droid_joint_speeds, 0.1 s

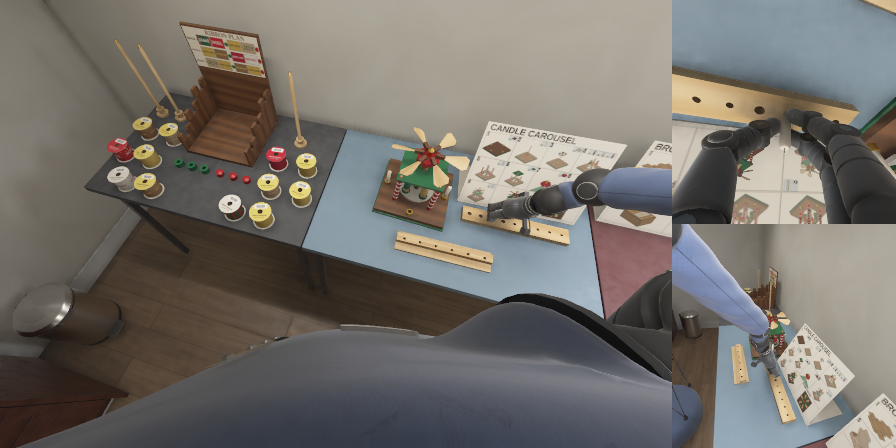R joints 69 83 -116 105 -23 -20 24, 564 -655 50, 37 -2 -93, 22 97 6, 4, tips 0 -15 177, 15 12 178, -15 10 178. Torso joints 893. Base. Camera 119 -19 931, 48 -6 -88, -12 -99 -1

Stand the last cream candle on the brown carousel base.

[0.00, 0.00, 0.00, 0.00, 0.00, 0.00, 0.00, 1.00, 0.000, 0.000, 0.000, 0.000, 0.000, 0.000, 0.000, 0.000, 0.000, 0.000, 0.000, 0.000, 0.00]
